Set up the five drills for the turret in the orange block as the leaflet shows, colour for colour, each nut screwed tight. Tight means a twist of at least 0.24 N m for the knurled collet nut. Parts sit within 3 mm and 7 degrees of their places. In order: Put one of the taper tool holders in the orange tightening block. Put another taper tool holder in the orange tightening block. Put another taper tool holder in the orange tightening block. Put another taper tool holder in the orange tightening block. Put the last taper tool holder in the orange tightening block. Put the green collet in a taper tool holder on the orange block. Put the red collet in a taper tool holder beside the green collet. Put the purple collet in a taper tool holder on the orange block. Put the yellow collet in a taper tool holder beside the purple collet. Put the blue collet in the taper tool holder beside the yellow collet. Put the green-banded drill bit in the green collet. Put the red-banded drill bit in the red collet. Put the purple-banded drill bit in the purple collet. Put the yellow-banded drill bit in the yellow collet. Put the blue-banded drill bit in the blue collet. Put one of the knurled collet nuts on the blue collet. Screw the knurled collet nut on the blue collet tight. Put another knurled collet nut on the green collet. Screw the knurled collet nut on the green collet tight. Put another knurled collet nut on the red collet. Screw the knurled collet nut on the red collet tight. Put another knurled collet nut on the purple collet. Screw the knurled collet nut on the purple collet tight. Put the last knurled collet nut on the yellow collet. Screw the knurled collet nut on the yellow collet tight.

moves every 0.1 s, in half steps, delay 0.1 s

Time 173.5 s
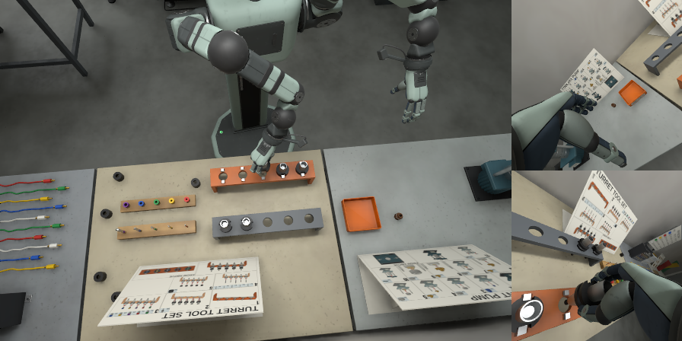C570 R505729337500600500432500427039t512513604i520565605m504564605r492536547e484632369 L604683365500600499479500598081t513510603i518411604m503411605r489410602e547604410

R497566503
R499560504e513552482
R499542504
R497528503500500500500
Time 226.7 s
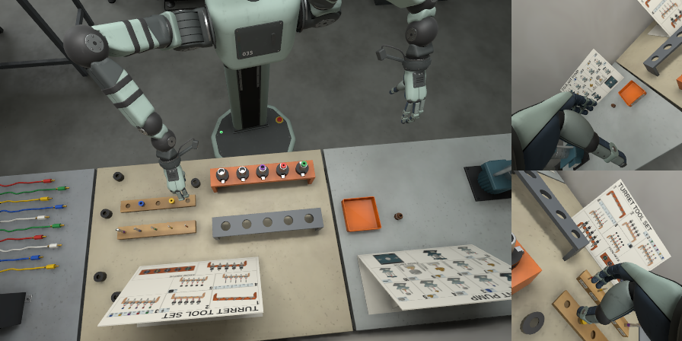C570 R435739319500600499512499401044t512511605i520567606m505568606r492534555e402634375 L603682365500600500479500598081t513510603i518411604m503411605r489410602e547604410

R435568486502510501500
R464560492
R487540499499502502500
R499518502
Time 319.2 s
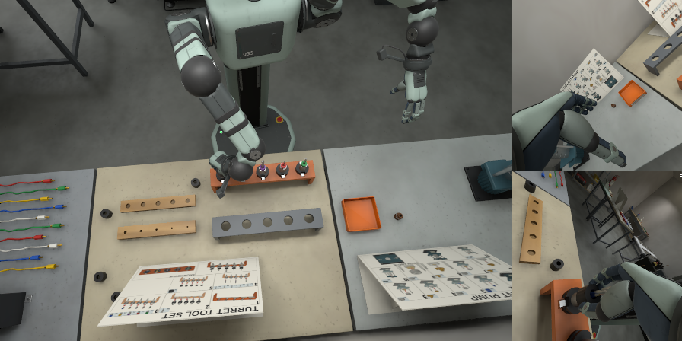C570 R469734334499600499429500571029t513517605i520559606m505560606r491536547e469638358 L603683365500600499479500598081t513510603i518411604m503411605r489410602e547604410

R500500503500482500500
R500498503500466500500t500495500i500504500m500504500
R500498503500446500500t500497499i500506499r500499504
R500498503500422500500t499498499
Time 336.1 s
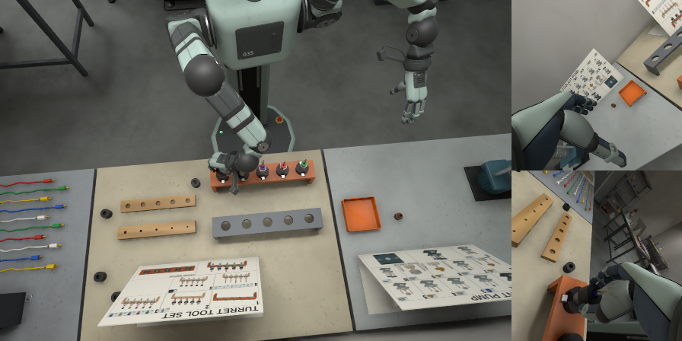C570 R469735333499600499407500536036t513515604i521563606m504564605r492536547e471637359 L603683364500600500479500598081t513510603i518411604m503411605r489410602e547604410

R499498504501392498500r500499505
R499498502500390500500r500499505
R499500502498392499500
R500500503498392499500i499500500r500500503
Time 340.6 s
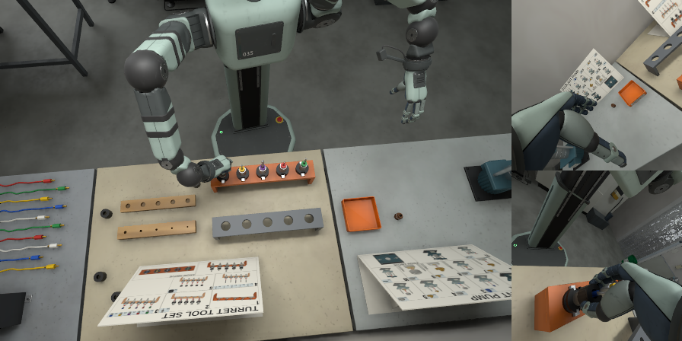C570 R469735334500600499580501559027t512520604i520559605m505561605r492534553e437632358 L603683365500600500479500598081t513510603i518411604m503411605r489410602e547604410

R502498501499606502500t502513497i499493498m500492498r500500498e436478534
R502498501499606502500t502510498i499494499m500494498r500500498
R502498501500608500500r500500498
R499498502498606499500t501511497m500494498r500500498
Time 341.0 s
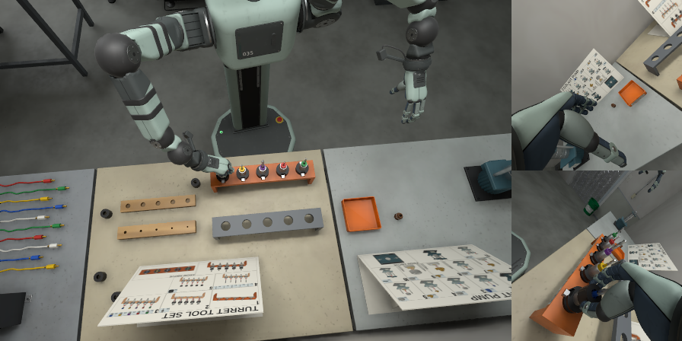C570 R469735334499600499599501486027t513520604i520559605m505560605r492534550e424627365 L603683365500600500479500598081t513510603i518411604m503411605r489410602e547604410

R499498502497604500500t501513497i499493498m500493498r500501498
R502498501499596502500t501514497i499492498m500492498
R502498501499584502500t502515496i499491498m500491497r500501499e566480491
R500498500500576500500t502514496i499492498r500501499
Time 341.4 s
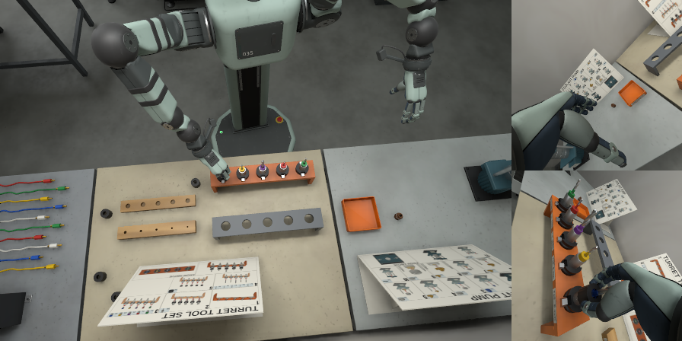C570 R469735334499600499564500423027t513520604i520559605m506560605r492535548e426623367 L603683365500600500479500598081t513510603i518411604m503411605r489410602e547604410

R499498502500574500500t501510498i499494499m499494498
R499498502500572500500e620490496
R500498503499572502500e596506494
R499498502498578499500e582518492
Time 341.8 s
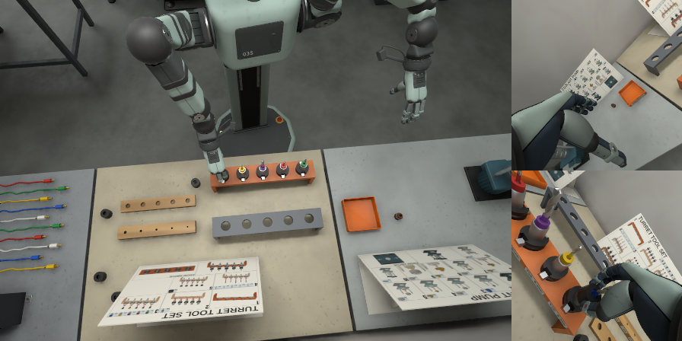C570 R470735334499600500517500401027t513520604i520559605m505560605r492536547e447620366 L603683364500600500479500598081t513510603i518411604m503411605r489410602e547604410

R497498500498584499500t501512497i499493498m500493498
R497498500500592500500t502514497m500492498e591518505
R499498502499600502500t501511498i499495499m500494499
R499498502499598502500
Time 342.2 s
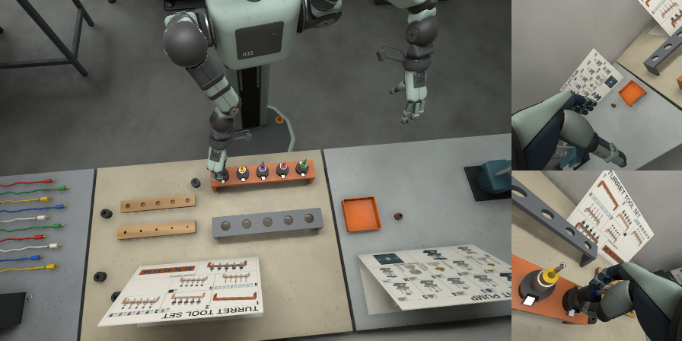C570 R470735334500600500460500408027t513519604i520558605m505560605r492536547e465623366 L603683365500600500479500598081t513510603i518411604m503411605r489410602e547604410

R499498502500582500500
R499500502500552500500m500494498
R497498503500524500500
R497498503
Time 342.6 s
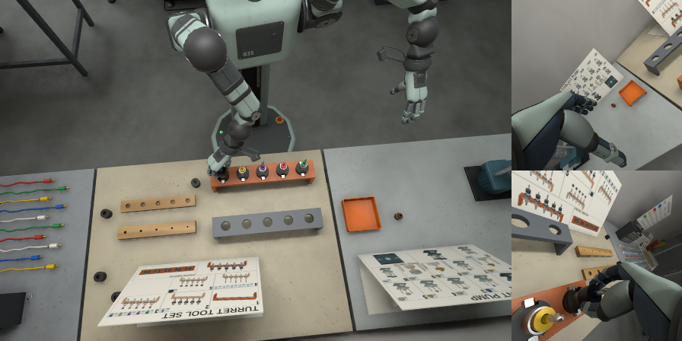C570 R470735334500600499417500444027t512520604i520559605m505560606r492536547e472627366 L604683364500600500479500598081t513510603i518411604m503411605r489410602e547604410

Rt503511497i499494498
Rt503513496i499493498m500492497
Rt503515496i499492498
Rt502516496m500492497
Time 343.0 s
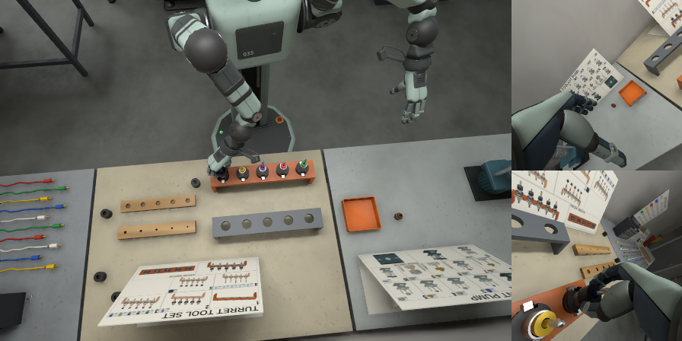C570 R470735334500600500415500447027t512520604i520558605m505560605r492536547e473627366 L604683365500600500479500598081t513510603i518411604m503411605r489410602e547604410

R497498503
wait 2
R497500503500506500500t503520494i499490497m499490496
R497502500500512500500t504532487i498484495m499484494
R497502500500520500500t505538482i498481493m499481492
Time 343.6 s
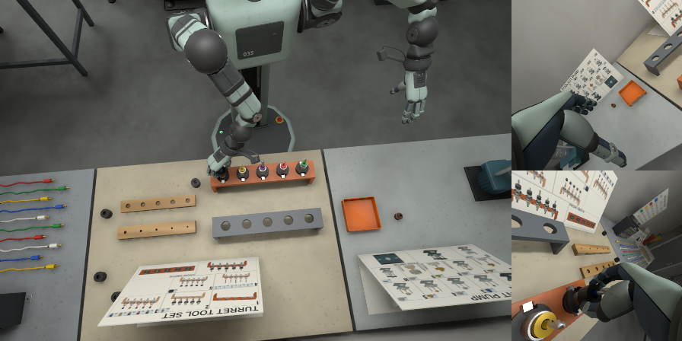C570 R470735334500600500414500449026t512520604i520558605m505559605r492536547e473627366 L604683365500600500479500598081t513510603i518411604m503411605r489410602e547604410

R497502500500526500500t506539481i498480493m499480491
R496502502500530500500
R497500500498530499500i496481493
R497500500498530499500m501481492
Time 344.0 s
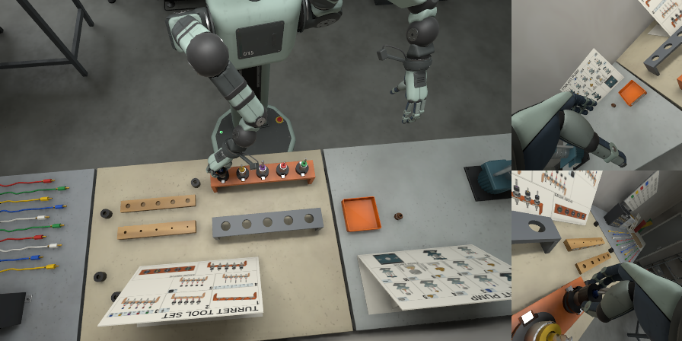C570 R470735334500600500406500465024t511521604i522557605m503559604r492536547e473629365 L604683365500600499479500598081t513510603i518411604m503411605r489410602e547604410

R496500502500530500500
R496500502500528500500
R496502502500530500500
R496502502500530500500
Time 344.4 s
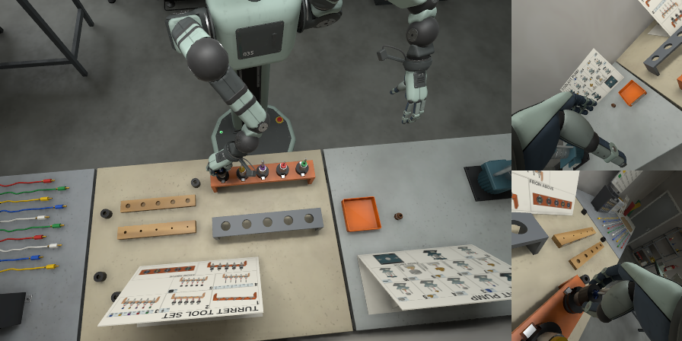C570 R470735333500600499401500485025t509521604i520557605m505559605r492536547e473631363 L604683365500600500479500598081t513510603i518411604m503411605r489410602e547604410

R496500502500530500500
R496500502500530500500t511538481
R495502503500530500500
R495500503500530500500
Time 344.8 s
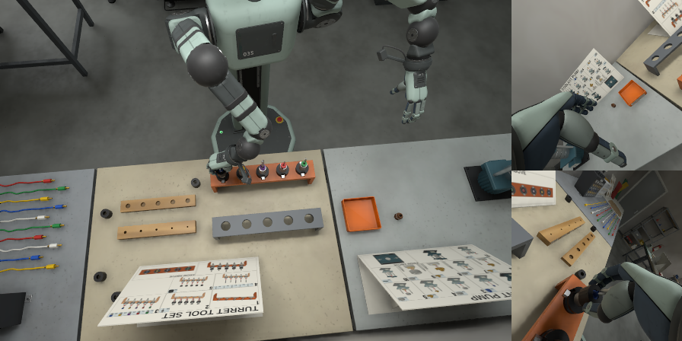C570 R470736333500600499400500506024t508521604i520556605m505559605r492536547e472633361 L604683365500600500479500598081t513510603i518411604m503411605r489410602e547604410

R496500505500528500500t513539480i497481493m499480491
R497502503500522500500
R497500503500516500500
R496500505500512500500t515539480
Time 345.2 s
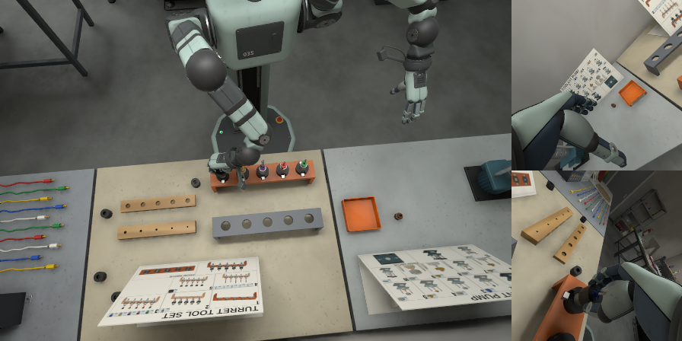C570 R469736333500600499403500523024t507521604i521556605m505559605r492536547e472635360 L604683365500600500479500598081t513510603i518411604m503411605r489410602e547604410

R496500505500510500500
R497500503500510500500
R497500503500512500500t517539480i496481493
R496500505500512500500
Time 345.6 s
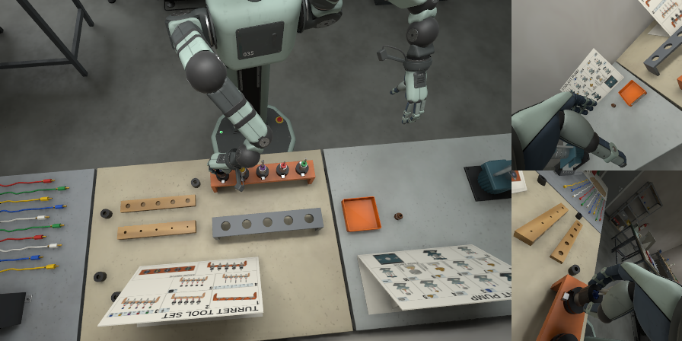C570 R469736333500600499404500529024t507521604i521555605m505559605r492536547e471636359 L604683365500600500479500598081t513510603i518411604m503411605r489410602e547604410

R496500505500512500500
R499500502500498500500t517540479
hold
Rt518540479i495480492m499479491
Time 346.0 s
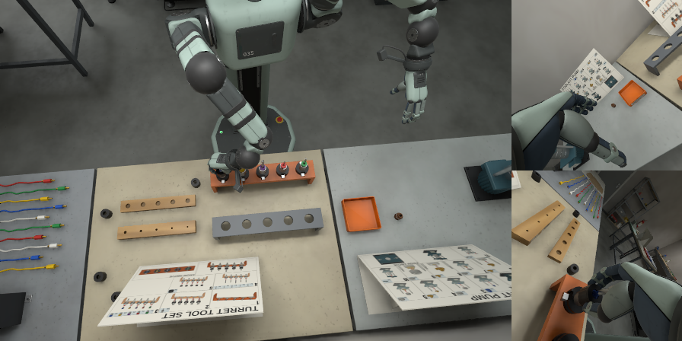C570 R469736333499600500405500530024t508521604i522555605m505559605r492536547e471637359 L604683365500600500479500598081t513510603i518411604m503411605r489410602e547604410

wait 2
Rt514534485i494482493m500483493
Rt506514497i497494498m500493498
Rt499500500i501500500m499500500
Rt500500499i501500500m499500500
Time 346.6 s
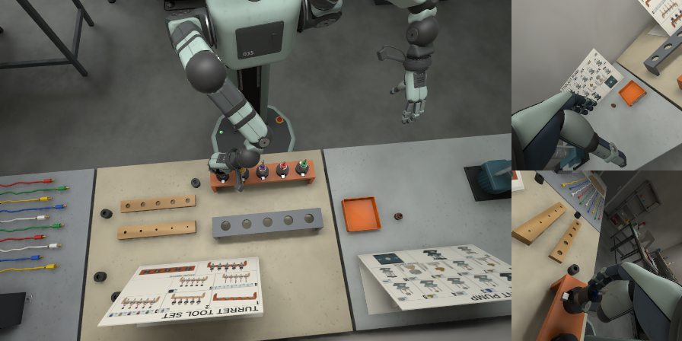C570 R469735333499600499405500530026t509520604i522556605m505560605r492536547e471637359 L604683365500600500479500598081t513510603i518411604m503411605r489410602e547604410

Rt501500500i501501500m500501500
Rt502500500i500501500
Rt502499500i500503500m500502500
Rt502494500i499507500m500506500r500499502
Rt503491500i498510500m501510500r500499504
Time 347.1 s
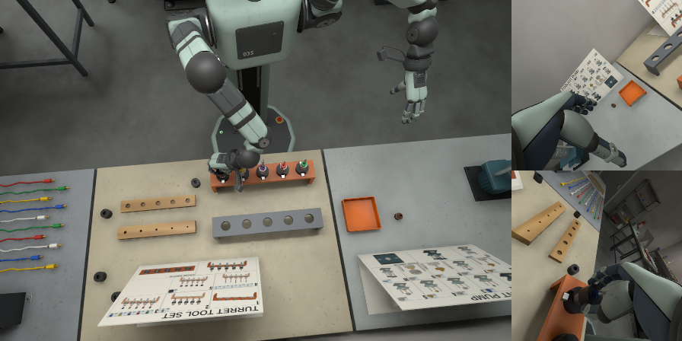C570 R469736333500600500405500531031t509517604i524559605m505562605r492536547e471637359 L604683365500600500479500598081t513510603i518411604m503411605r489410602e547604410

Ri497509500r500498505
Rt502496500m500504500r500499505
Rt501499500m499500500r500499504
Rt500501500m500498500r500500503
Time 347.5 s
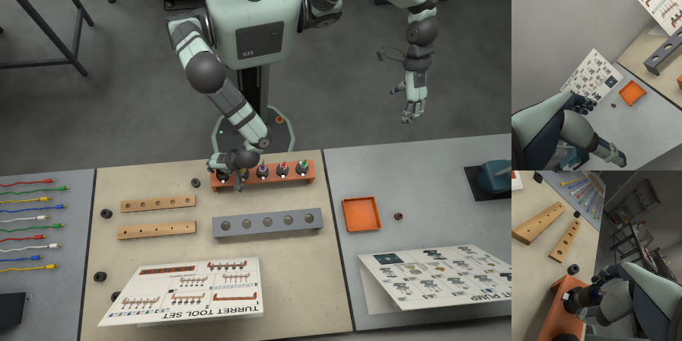C570 R469736333500600500405500531048t512509604i521568605m505571605r492534553e471637359 L604683365500600500479500598081t513510603i518411604m503411605r489410602e547604410

hold
hold
R497476503500474500500t500497500i499503500m500502500
R497452503500446500500t500495500i499505500m500504500
R499436504498428499500i500504500m500504500
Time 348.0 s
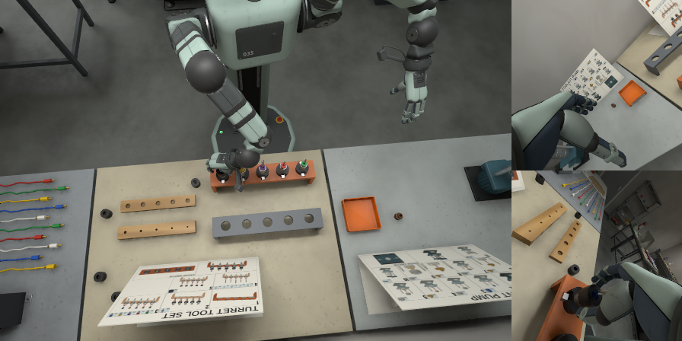C570 R469734333500600500403500525047t512510604i520569605m505570605r492534555e472635360 L603683364500600500479500598081t513510603i518411604m503411605r489410602e547604410

R499434504500422500500
R492438501500420500500
R480448496500422500500
R454470489500428500500
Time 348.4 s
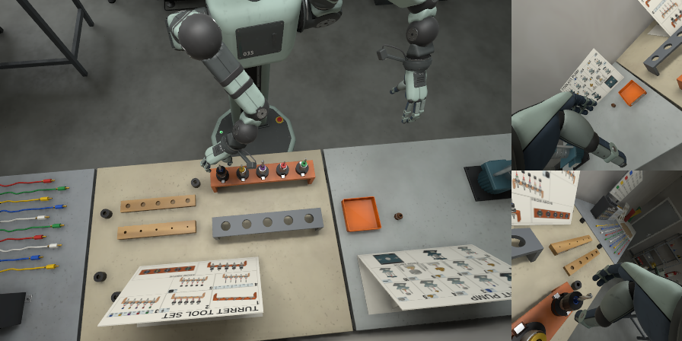C570 R469721333500600499404500470055t512505604i520573605m505573605r492534555e469619371 L604683365500600499479500598081t513510603i518411604m503411605r489410602e547604410

R427492483500434500500
R402514478500450500500
R386526475500466500500
R378536472500472500500
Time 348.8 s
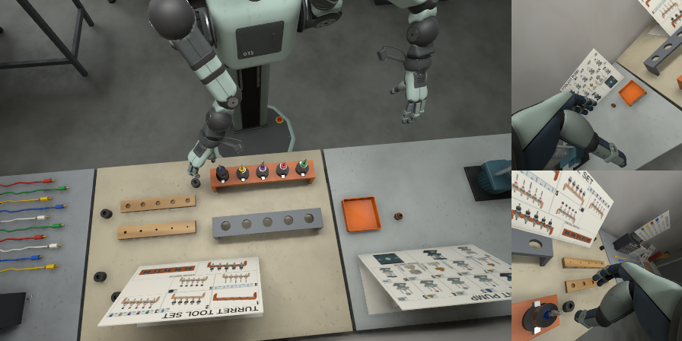C570 R456718330500600499428499431055t512505604i520573605m505573605r492534555e455612374 L604683365500600499479500598081t513510603i518411604m503411605r489410602e547604410

R376540471500472500500
R378540472498472499500
R378540472498470499500
R379540474499468502500
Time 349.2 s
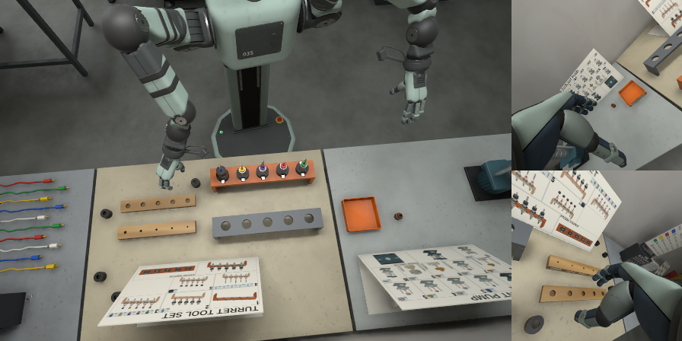C570 R430726323500600499443500418055t512505604i520573605m505573605r492534555e429617372 L603683364500600500479500598081t513510603i518411604m503411605r489410602e547604410

R378540472499468502500
R379540474499468502500
R379540474499468502500
R381540472499468502500e433564521
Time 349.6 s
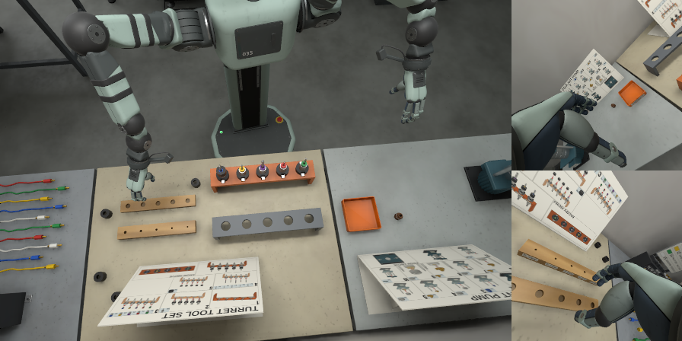C570 R404735318500600499462499408055t512505604i520573605m505573605r492534555e404628378 L603682365500600499479500598081t513510603i518411604m503411605r489410602e547604410

R382542471500470500500e445572511
R385544471500472500500e456582499
R388546473499474502500
R396546476499478502500
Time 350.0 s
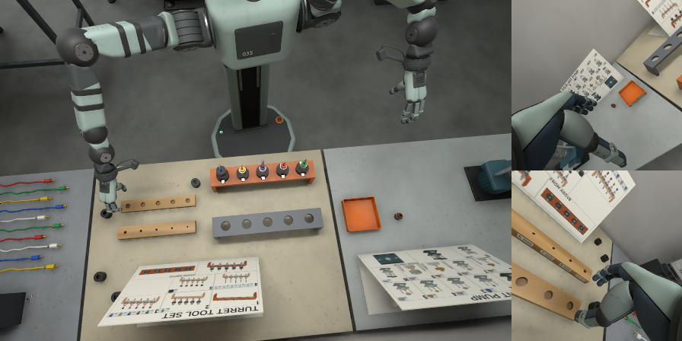C570 R379745311500600500483500402055t512505604i520573605m505573605r492534555e392642381 L603682365500600500479500598081t513510603i518411604m503411605r489410602e547604410

R409546479499484502500
R434542487499490502500
R460534494
R483518498497500500500
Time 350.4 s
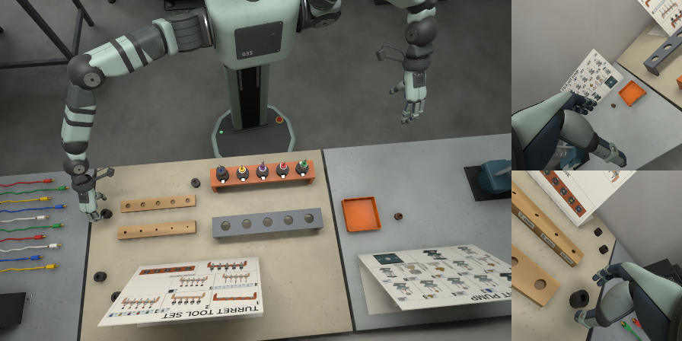C570 R360755307499600500496500400055t512505604i520573605m505573605r492534555e388661378 L603683364500600500479500598081t513510603i518411604m503411605r489410602e547604410

hold
hold
hold
hold
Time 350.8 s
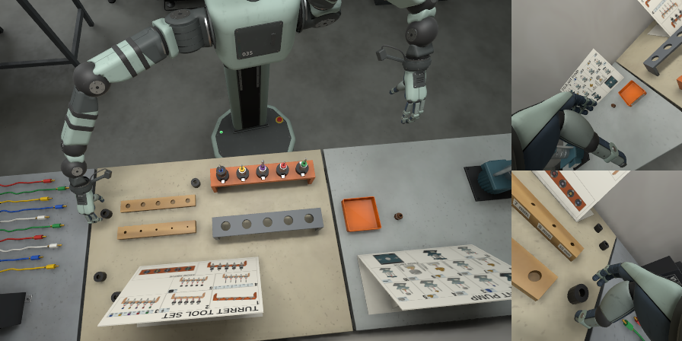C570 R358758307499600499496499400055t512505604i520573605m505573605r492534555e388666377 L603683365500600500479500598081t513510603i518411604m503411605r489410602e547604410

hold
R504498501
R507496501
hold
R503496503
hold
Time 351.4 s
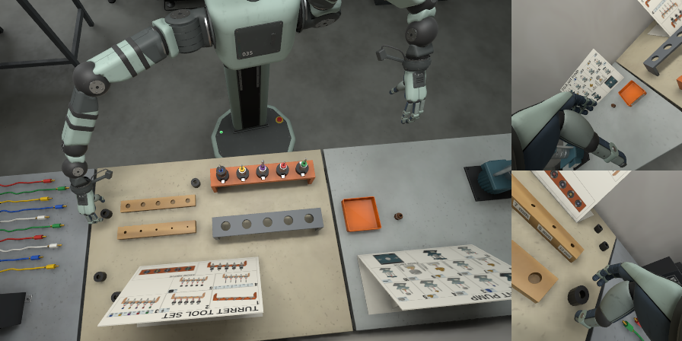C570 R358758306499600499496499400055t512505604i520573605m505573605r492534555e389665377 L603683364500600500479500598081t513510603i518411604m503411605r489410602e547604410

hold
R503510500t500505500i500496500m500497500
R503524497t500508500i500492500m500493500
R503532497t500511500i500490500m500490500
R501530498t500512500i500489500m500489500
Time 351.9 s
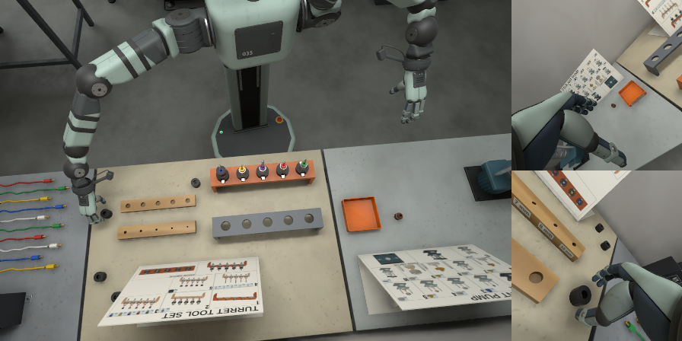C570 R359760306499600499496499400048t512509604i520570605m505570605r492534555e389668376 L603683365500600500479500598081t513510603i518411604m503411605r489410602e547604410

R503522500t500511500i500489500m500489500
R502512501t501501500i500499500m500499500
Rt501504499i499498499m500499499r500500499
Rt502511498i499496499m500497498r500500497
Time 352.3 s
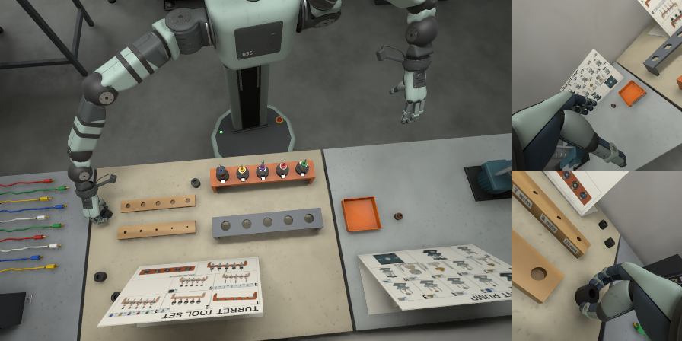C570 R358765305499600499496499400029t512518605i520560605m505560606r492534555e391674375 L603683364500600500479500598081t513510603i518411604m503411605r489410602e547604410

Rt501512497i499494499m500495498
Rt501513497i499492498m500494498
R503494503m500493498r500500498
R503474503t501510498i499493499m500494499r500500498
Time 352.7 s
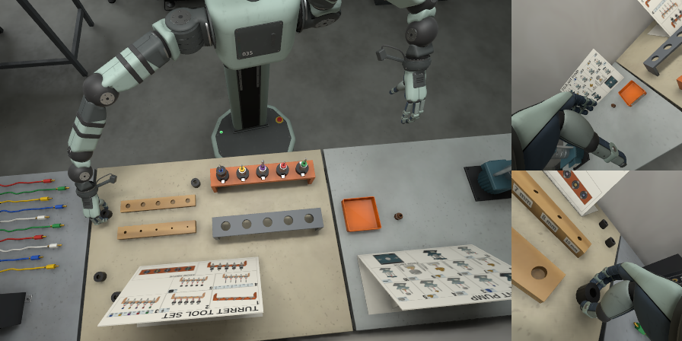C570 R358766305499600499496499400027t513520604i520560605m505560604r492534552e391674375 L603683365500600500479500598081t513510603i518411604m503411605r489410602e547604410

R503452505500502500500m500495499r500500498
R509436511500504500500t501509498m500496499r500500498
R514430518500506500500r500500498
R520428523500506500500t501511498m500495499r500501498e500418516
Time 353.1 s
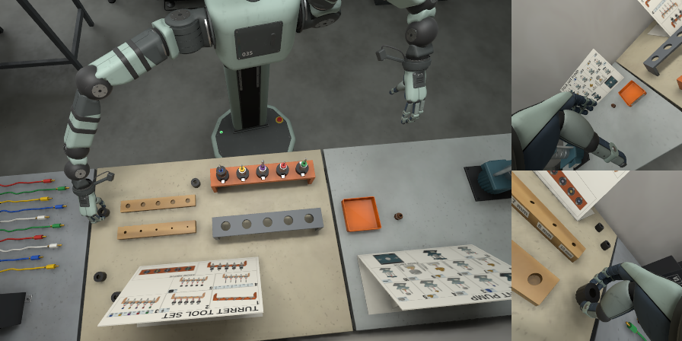C570 R359759306499600499494499400027t512520604i520560605m505559605r492534550e389666377 L603683364500600500479500598081t513510603i518411604m503411605r489410602e547604410

R529430539502506501500t501512497i499493498r500501498e511406515
R537436549502506501500t501513497m500494498e514406520
R533460547500506500500r500501499e508436521
R524484537
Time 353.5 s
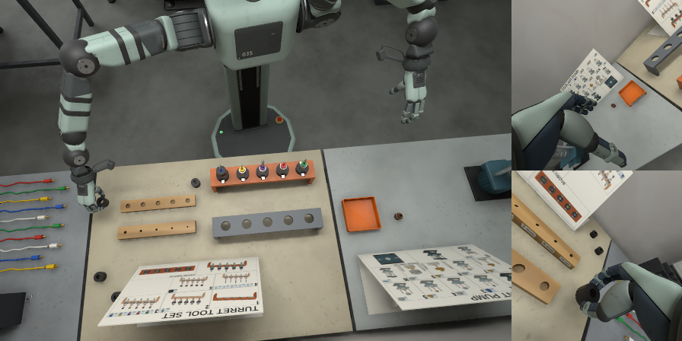C570 R365745313499600500490500401027t512520604i520560605m506559605r492535548e390647381 L603683364500600500479500598081t513510603i518411604m503411605r489410602e547604410

R513498522
hold
hold
hold
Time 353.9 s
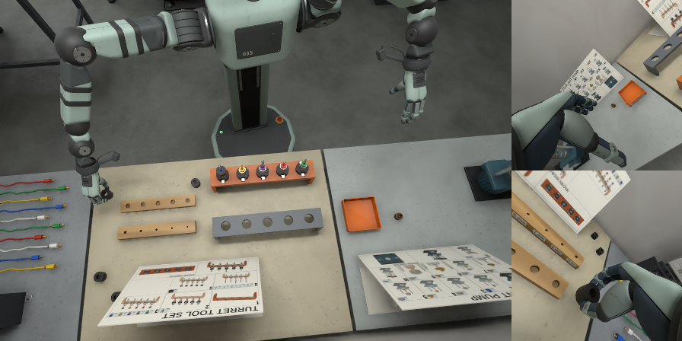C570 R368744317499600499488499401027t512520604i520560605m506559605r492536547e390642383 L603682365500600500479500598081t513510603i518411604m503411605r489410602e547604410

B500500501
B500499510
B499497525
B499495542
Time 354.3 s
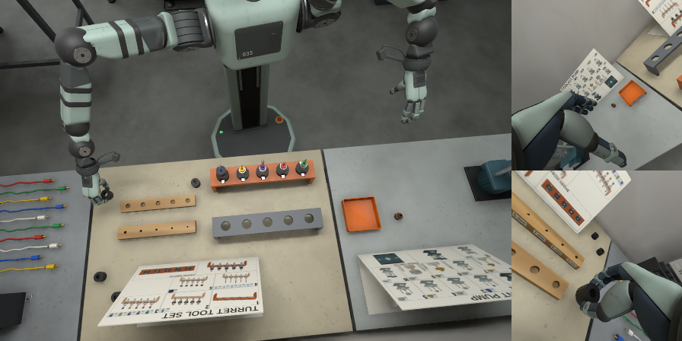C570 R369744316499600500489499401027t512520604i520560605m506559605r492536547e391642382 L604683365500600500478500598081t513510603i518411604m503411605r489410602e547604410

B498494555
B498493566
B498492572
B498492573
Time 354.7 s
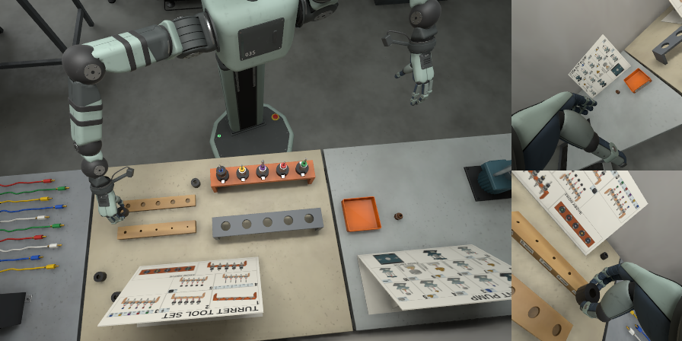C570 R387744299499600499504500400027t512520604i520560605m506559605r492536547e399642368 L612683382500600500464500593081t513510603i518411604m503411605r489410602e550604418

B498493568
B498494562
B499495549
B499496535
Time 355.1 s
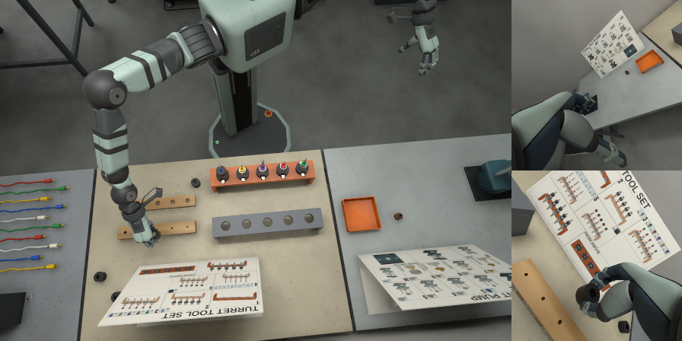C570 R417744280499600499524500403027t512520604i520560605m506559605r492536547e415642350 L621683407500600499446500584081t513510603i518411604m503411605r489410602e553604430

B500498518
hold
hold
hold
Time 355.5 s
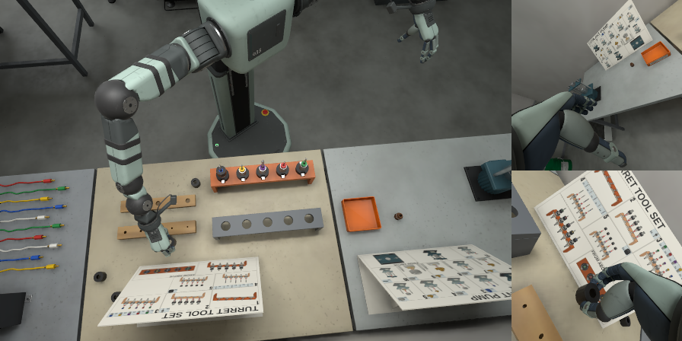C570 R427744275499600499530500405027t512520604i520560605m506559605r492536547e421642345 L622683415500600499440500580081t513510603i518411604m503411605r489410602e553604433

hold
R516478512500486500500
R534460522500466500500
R563450537500442500500
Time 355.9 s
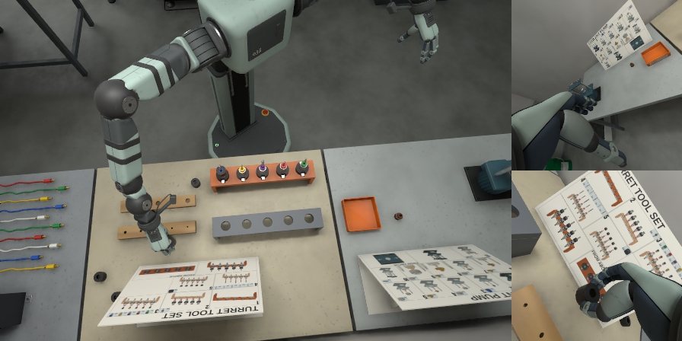C570 R428743276499600500533500406027t512520604i520560605m506559605r492536547e421641345 L622683415500600500441500580081t513510603i518411604m503411605r489410602e553604433

R587454552500422500500
R600458559500408500500t500513497i500493499m499495499
R604464560500398500500
R601470557500394500500
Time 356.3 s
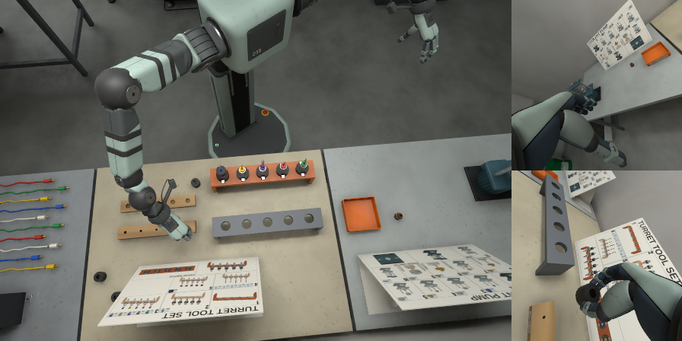C570 R444733285499600499575500434027t512520604i520560605m505559605r492536547e426634347 L622683415500600499441500580081t513510603i518411604m503411605r489410602e553604433

R597472556501394498500
R593474555501394498500
R590476555500394500500
R589476554500394500500
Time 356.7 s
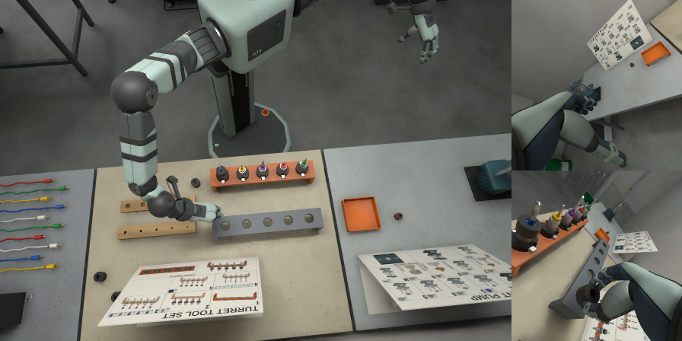C570 R464728296500600499600500504027t511520604i521560605m505559605r492536547e437632343 L622683415500600500441500580081t513510603i518411604m503411605r489410602e553604433

R587476552500394500500
R587476552501394498500
R585476551503394500500
R585476551500396500500
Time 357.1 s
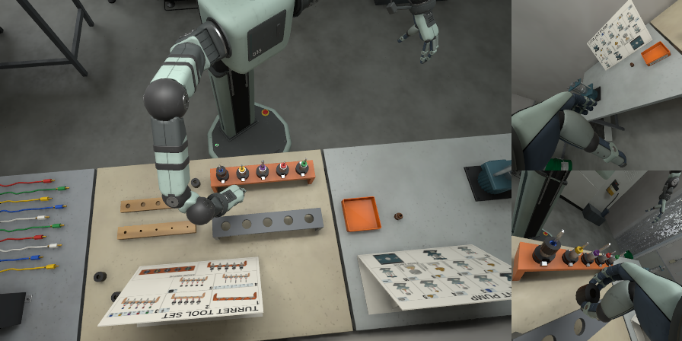C570 R483723307501600499569501573027t511520604i521560605m505559605r492536547e454633339 L622683415500600500441500580081t513510603i518411604m503411605r489410602e553604433

R587476552500394500500
R590476555500394500500
R590476555500398500500
R596474558500396500500
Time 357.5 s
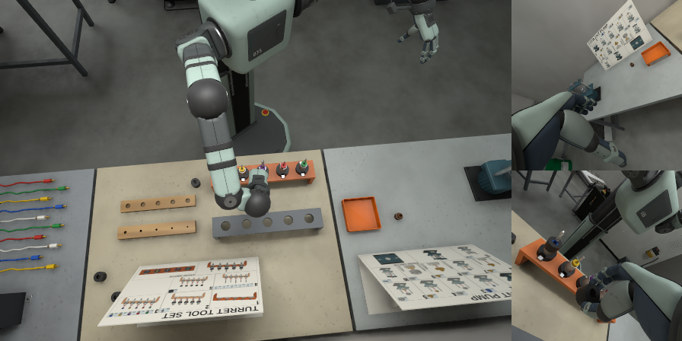C570 R501719317501600499499501600027t511520604i521560605m505559605r492536547e476635341 L622683415500600500441500580081t513510603i518411604m503411605r489410602e553604433

R597474559500396500500t503513497m500494498e606506556
R605476563500396500500
R608478565500400500500
R602488563500416500500
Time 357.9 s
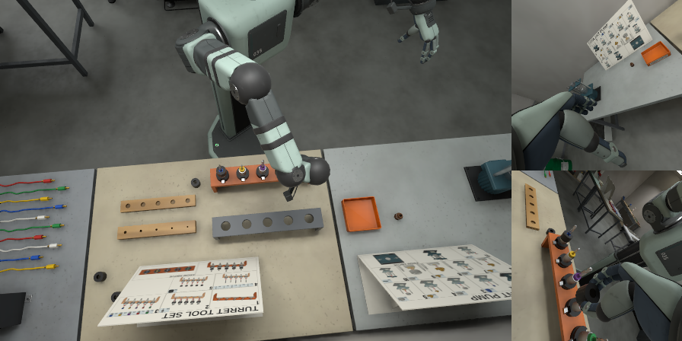C570 R522714329501600500431501572027t512520604i521560605m505559605r492536547e499636352 L623683415500600500441500580081t513510603i518411604m503411605r489410602e552604433

R589498554500436500500
R557516535500464500500
R528528519
R506524505
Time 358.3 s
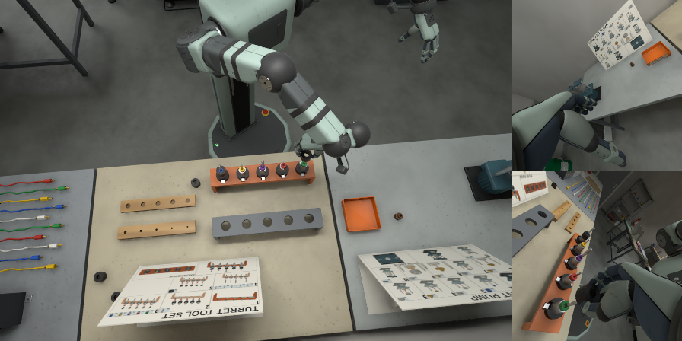C570 R541713340500600500405500531027t512520604i521560605m505559605r492536547e512641362 L623683416500600499441500580081t513510603i518411604m503411605r489410602e553604433

hold
R497498500500500497500
R496496502
R496498502
